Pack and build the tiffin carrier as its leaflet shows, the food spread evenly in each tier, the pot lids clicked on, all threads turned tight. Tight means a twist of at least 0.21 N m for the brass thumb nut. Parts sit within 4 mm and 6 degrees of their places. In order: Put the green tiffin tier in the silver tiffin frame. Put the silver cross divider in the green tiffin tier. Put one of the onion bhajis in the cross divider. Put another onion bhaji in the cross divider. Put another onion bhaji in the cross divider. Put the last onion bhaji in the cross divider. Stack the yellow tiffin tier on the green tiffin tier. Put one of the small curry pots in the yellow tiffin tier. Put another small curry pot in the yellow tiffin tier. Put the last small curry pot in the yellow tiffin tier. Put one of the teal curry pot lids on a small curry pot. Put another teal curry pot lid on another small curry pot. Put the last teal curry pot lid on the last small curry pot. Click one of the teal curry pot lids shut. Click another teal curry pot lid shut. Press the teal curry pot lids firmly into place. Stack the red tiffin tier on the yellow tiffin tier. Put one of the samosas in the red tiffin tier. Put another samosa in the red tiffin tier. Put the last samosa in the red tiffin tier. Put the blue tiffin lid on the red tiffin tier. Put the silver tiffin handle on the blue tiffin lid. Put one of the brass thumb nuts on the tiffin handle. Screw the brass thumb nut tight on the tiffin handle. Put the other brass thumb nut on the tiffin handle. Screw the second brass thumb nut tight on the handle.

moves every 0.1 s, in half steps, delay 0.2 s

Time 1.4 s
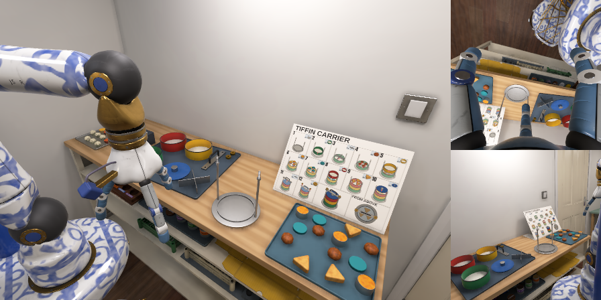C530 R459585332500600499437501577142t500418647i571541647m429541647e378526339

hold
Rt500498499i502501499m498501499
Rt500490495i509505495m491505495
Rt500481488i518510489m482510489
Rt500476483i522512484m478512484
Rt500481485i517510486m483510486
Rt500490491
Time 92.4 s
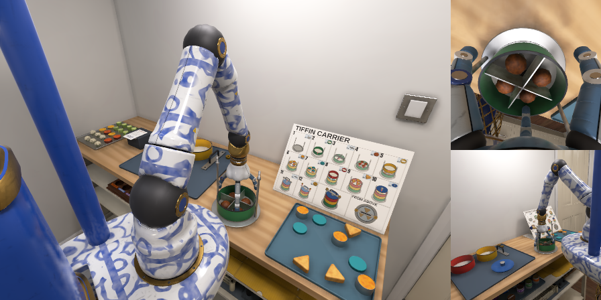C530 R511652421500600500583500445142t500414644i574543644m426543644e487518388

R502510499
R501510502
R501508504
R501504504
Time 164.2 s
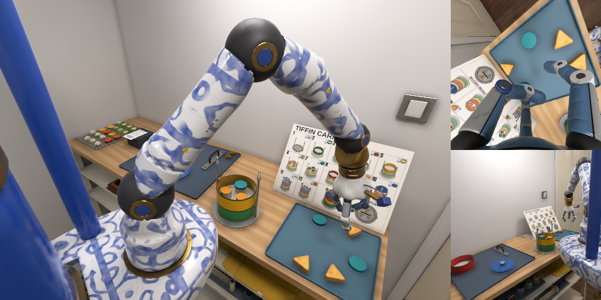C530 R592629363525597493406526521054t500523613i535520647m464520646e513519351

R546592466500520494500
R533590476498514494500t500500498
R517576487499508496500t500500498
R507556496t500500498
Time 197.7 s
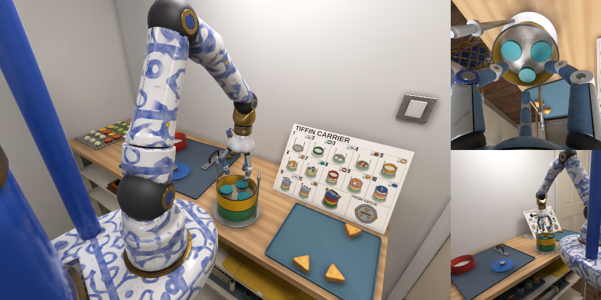C530 R511620416494599491600506497065t500460646i536521647m465520647e473507376

R505456488496434501500
R505474488494432502500
R505486488494432502500
R505494488495434504500
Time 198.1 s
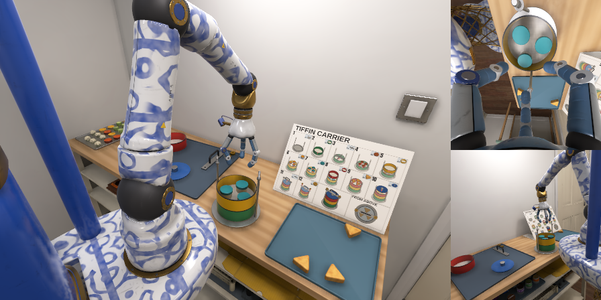C530 R513607413499599487589506545064t500460646i535520646m465520647e470502366

R507498488495434504500
R507502488492434502500
R504506486492436502500
R505510488491436505500
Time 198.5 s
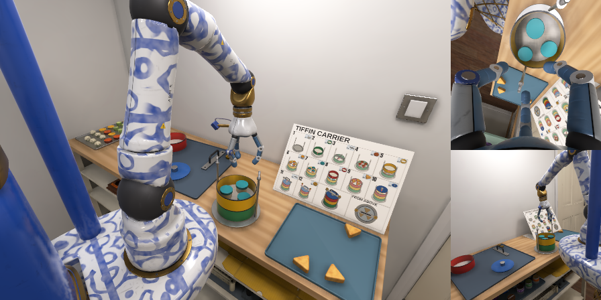C530 R514606410504599484558511581064t500460646i535520646m465520647e470501364

R505512488491434505500
R505518488489434505500
R504520486489436505500
R506526486490436507500
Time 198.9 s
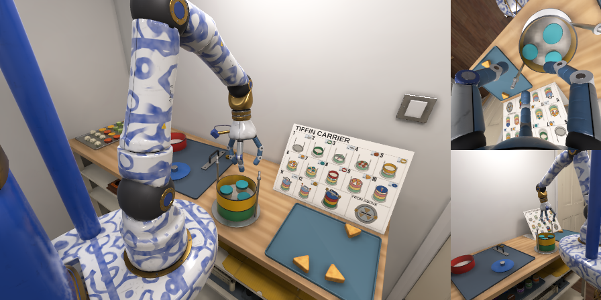C530 R515609408509598480513518597064t500460646i535520646m465520647e470502364

R506534486488436508500
R505546488487438506500
R505558490487440506500
R504560491489454505500
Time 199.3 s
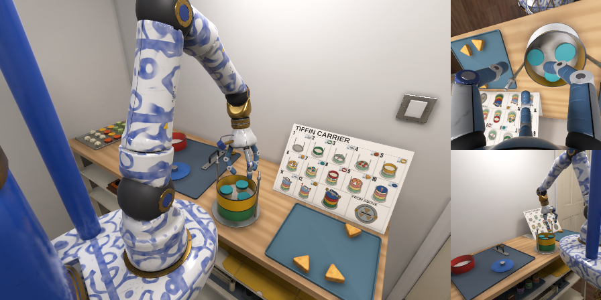C530 R516616405514596477467526591064t500460646i535520646m465520647e473503367

R502554493495472504500
R501538498498488501500e505512526
R499516498500496500500
hold
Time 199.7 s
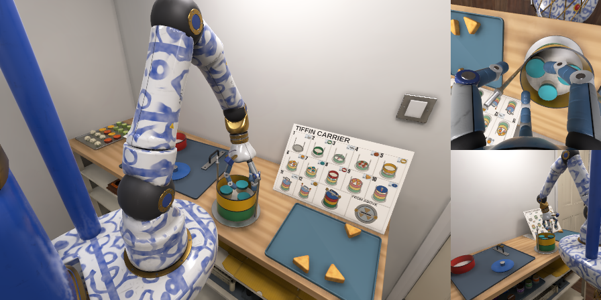C530 R517627403517596476446530579064t500460646i535520646m465520647e476506374

hold
R500500500t500502500i501500500m499501500
Rt500505502
Rt500507502
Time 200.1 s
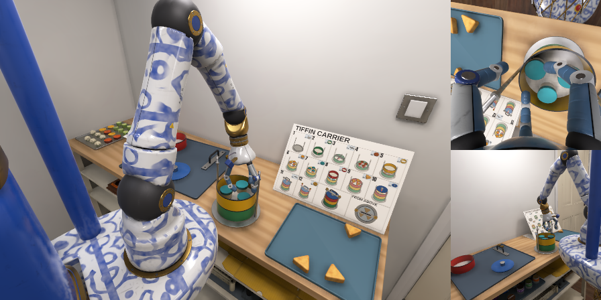C530 R517628403517596476446529579064t500461646i535520646m465520647e475506374

Rt500514497
Rt500517494
Rt500517493
Rt500513495
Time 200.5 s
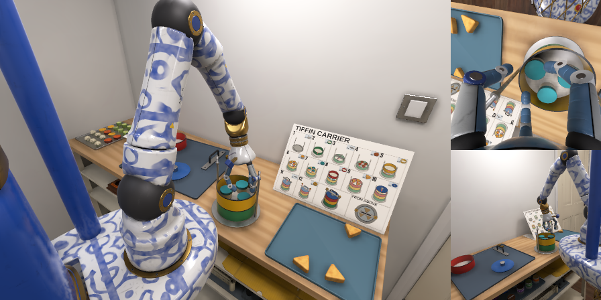C530 R517628403517596476446529579055t500475645i535520646m464521647e475506374

Rt500511496
Rt500510497
Rt500510497
Rt500509496
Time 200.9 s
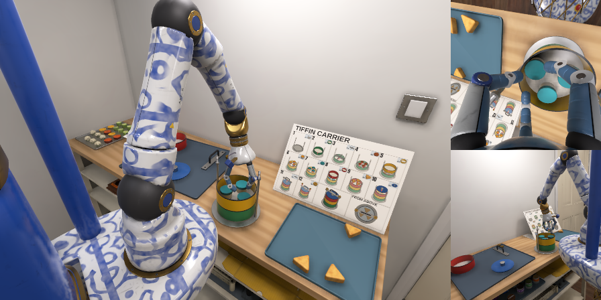C530 R517628403517596476446529579046t500488640i535520646m464521647e475506374

Rt500509496
Rt500509495
R500502500t500509496
R503518495t500509495
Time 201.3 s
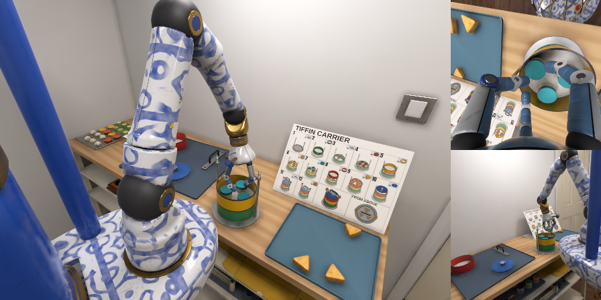C530 R517628403517596476446529579039t500500635i535520646m464521647e475506374

R505534490t500508495
R506540492t500510490
R505536495t500510491
R501522496t500508493
